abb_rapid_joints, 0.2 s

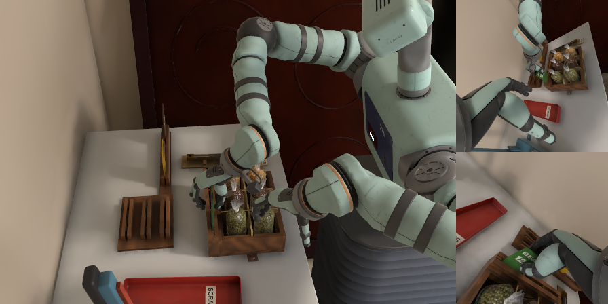R joints 123 22 -94 91 103 -96 137, 517 87 129, 0 -1 -100, 99 -16 0, 18, tips 13 24 104, 18 55 105, 4 54 105. L joints 75 117 -40 131 141 -65 13, 396 268 250, 1 0 -100, -71 71 -1, 81, tips 13 10 103, 18 -89 104, 3 -89 106. Torso joints 167. Base. Camera 545 837 923, -7 -76 -65, -100 9 0
T_ROB_R: MoveAbsJ [122.7,22.4,-93.7,91.3,102.6,-96.4,136.6], vmax, fine, tool0;
T_ROB_R: g_MoveTo 18.3;
T_ROB_R: Set_thumb [12.9,23.6,104.4];
T_ROB_R: Set_index [17.6,54.9,105.0];
T_ROB_R: Set_middle [3.6,54.2,105.3];
T_ROB_L: MoveAbsJ [74.5,116.6,-40.3,131.3,140.8,-64.5,13.5], vmax, fine, tool0;
T_ROB_L: g_MoveTo 80.6;
T_ROB_L: Set_thumb [13.0,10.2,103.3];
T_ROB_L: Set_index [18.0,-89.0,104.3];
T_ROB_L: Set_middle [3.5,-89.1,105.7];
Set_torso [166.8];
Set_base [0.0,0.0,0.0];

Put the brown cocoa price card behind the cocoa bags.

T_ROB_R: MoveAbsJ [123.3,22.7,-93.3,91.2,103.4,-96.7,136.3], vmax, fine, tool0;
T_ROB_R: g_MoveTo 21.3;
T_ROB_R: Set_thumb [12.9,20.8,104.4];
T_ROB_R: Set_index [17.6,57.9,105.0];
T_ROB_R: Set_middle [3.6,57.5,105.2];
T_ROB_L: Set_thumb [13.2,10.3,103.6];
T_ROB_L: Set_index [18.0,-89.0,104.5];
T_ROB_L: Set_middle [3.5,-89.3,105.7];
Set_base [0.1,-0.1,0.0];
